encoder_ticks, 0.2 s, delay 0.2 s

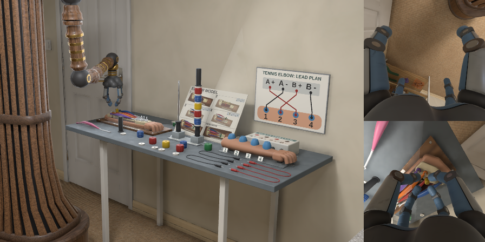R joints 18 2 -23 103 0 -105 25, 548 -204 127, 0 -1 -100, 94 -33 0, 33, tips 0 -26 179, 27 0 179, 0 26 179, -27 0 179. L joints -67 -29 87 111 35 -102 42, 463 520 199, 9 -7 -99, -64 -77 -1, 195, tips 0 110 179, 110 0 179, 0 -110 179, -110 0 179. Torso joints 592. Base. Camera -1962 -1677 706, 90 36 -23, 37 -93 1
2252,2072,1783,3220,2053,856,2332,33,0,-26,179,27,0,179,0,26,179,-27,0,179,1280,1723,3034,3312,2442,887,2524,195,0,110,179,110,0,179,0,-110,179,-110,0,179,592,0,0,2048

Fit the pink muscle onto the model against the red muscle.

2226,2024,1770,3295,2034,824,2555,34,0,-26,179,27,0,179,0,26,178,-26,0,178,1280,1723,3034,3312,2442,887,2524,195,0,110,179,110,0,179,0,-110,179,-110,0,179,592,0,0,2048
